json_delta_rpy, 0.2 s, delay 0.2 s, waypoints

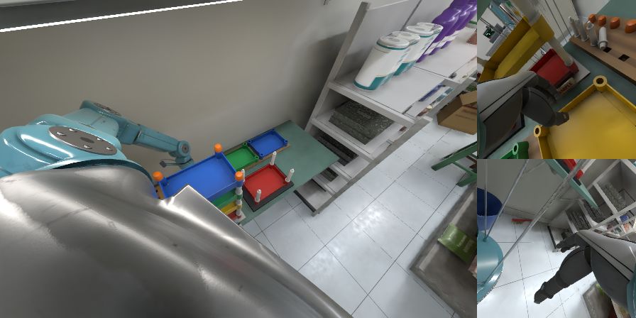R 129 -223 743, 4 -4 -100, 92 38 2, 96, tips 15 -12 123, 21 106 124, 4 106 125. L 218 432 894, 4 13 -99, 30 94 14, 30, tips 15 -24 124, 21 -69 125, 4 -69 125. Base. Head 38 53. Camera 74 46 1601, 47 37 -80, 62 -79 0

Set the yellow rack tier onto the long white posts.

{"right": {"position": {"x": -0.5, "y": 0.0, "z": -0.4}, "rotation": {"roll": 0.3, "pitch": 0.5, "yaw": -0.1}, "thumb": {"thumb_x": 0.0, "thumb_y": 0.1, "thumb_z": 0.0}, "index": {"index_x": 0.0, "index_y": -0.1, "index_z": 0.0}}, "left": {"position": {"x": -0.7, "y": -0.2, "z": -15.0}, "rotation": {"roll": 0.5, "pitch": -0.2, "yaw": -0.4}, "grip": 0.23, "thumb": {"thumb_x": 0.0, "thumb_y": -5.0, "thumb_z": 0.0}, "index": {"index_x": 0.0, "index_y": 5.0, "index_z": 0.0}, "middle": {"middle_x": 0.0, "middle_y": 4.0, "middle_z": 0.0}}, "base": {"forward": -0.1, "left": -0.1, "turn_left": 0.0}}
